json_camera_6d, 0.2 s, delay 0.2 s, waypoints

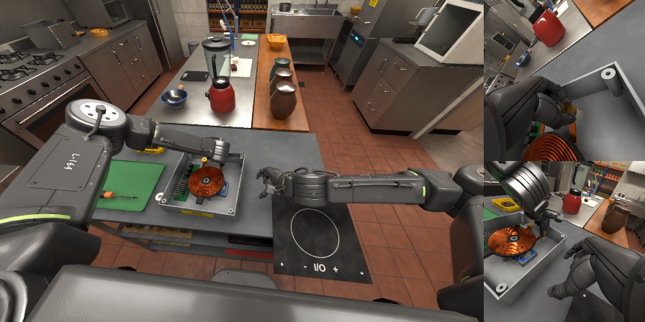R 60 83 539, -43 57 69, -6 -79 61, 40, tips 12 3 105, 13 75 105, 5 36 62, -8 34 56, -17 33 50. L -89 3 721, 0 62 78, 26 76 -60, 17, tips 13 -24 104, 21 -53 105, 4 -54 105, -8 -35 48, -18 -35 43. Base. Head 6 51. Camera 627, 0 -62 -78
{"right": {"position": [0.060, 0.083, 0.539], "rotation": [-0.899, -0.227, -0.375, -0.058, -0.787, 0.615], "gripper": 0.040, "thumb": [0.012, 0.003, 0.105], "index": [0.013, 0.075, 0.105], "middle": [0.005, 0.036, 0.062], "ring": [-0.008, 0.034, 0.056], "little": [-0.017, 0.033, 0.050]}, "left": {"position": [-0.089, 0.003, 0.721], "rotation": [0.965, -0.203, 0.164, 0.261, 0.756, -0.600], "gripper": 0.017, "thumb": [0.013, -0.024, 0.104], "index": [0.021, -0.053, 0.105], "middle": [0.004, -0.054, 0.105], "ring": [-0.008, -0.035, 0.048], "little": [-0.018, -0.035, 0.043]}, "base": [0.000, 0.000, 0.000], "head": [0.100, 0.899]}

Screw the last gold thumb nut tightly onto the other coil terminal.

{"right": {"position": [0.059, 0.083, 0.539], "rotation": [-0.899, -0.232, -0.372, -0.053, -0.785, 0.617], "gripper": 0.040, "thumb": [0.012, 0.004, 0.104], "index": [0.013, 0.075, 0.105], "middle": [0.006, 0.036, 0.062], "ring": [-0.008, 0.034, 0.055], "little": [-0.018, 0.033, 0.050]}, "left": {"position": [-0.090, 0.003, 0.720], "rotation": [0.945, 0.254, -0.206, -0.327, 0.739, -0.589], "gripper": 0.001, "thumb": [0.014, -0.045, 0.096], "index": [0.019, -0.041, 0.102], "middle": [0.004, -0.046, 0.102], "ring": [-0.008, -0.035, 0.048], "little": [-0.018, -0.034, 0.043]}, "base": [0.000, 0.000, 0.000], "head": [0.100, 0.899]}
